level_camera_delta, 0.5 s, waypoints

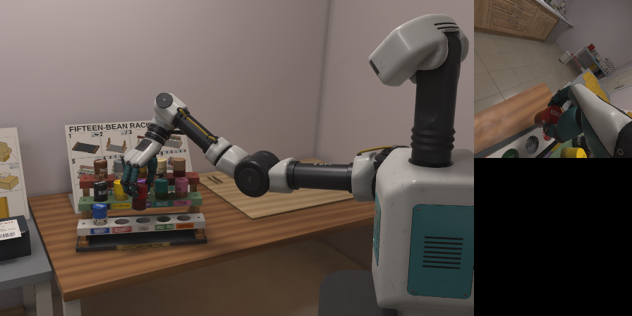R -240 434 1134, -8 100 -1, -57 -6 -82, 30, tips 15 23 124, 24 68 125, 6 69 125, -10 43 56, -22 42 51. Base. Camera 612, 1 28 96, 100 -4 0

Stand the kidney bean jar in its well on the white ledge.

R496503503500500500485t501517496i499491498m500493497r500499500l501499501 B556477501
